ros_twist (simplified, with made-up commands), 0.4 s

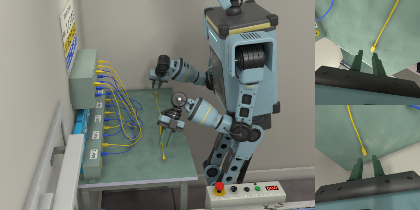R 346 -396 63, 18 -46 -87, 98 -1 21, 26. L 360 240 64, 36 46 -81, -91 0 -40, 26. Base. Camera 489 1644 982, -6 -89 -46, -100 8 -2

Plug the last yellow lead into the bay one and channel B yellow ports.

right_twist: {linear: {x: 0.004, y: -0.014, z: -0.046}, angular: {x: 0.01, y: 0.33, z: -0.04}}
right_gripper: {position: 0.026}
left_twist: {linear: {x: 0.004, y: 0.023, z: -0.040}, angular: {x: -0.01, y: 0.41, z: -0.03}}
left_gripper: {position: 0.026}
cmd_vel: {linear: {x: 0.000, y: 0.000}, angular: {z: 0.000}}
